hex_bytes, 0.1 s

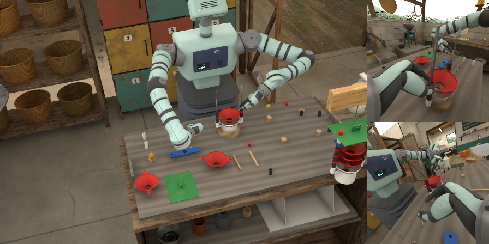R -44 1155 1448, -21 47 86, 97 0 23, 15, tips 12 20 104, 13 59 105, 5 36 62. L 191 1148 1558, -71 67 21, 29 1 96, 4, tips 13 -27 104, 13 -51 105, 5 -37 56. Base. Camera 1306, -5 62 79, 100 8 0

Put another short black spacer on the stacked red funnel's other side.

800800800800800800D118008008008008008008008008007FB801802800800800FFF800800800800800800800800800800800800
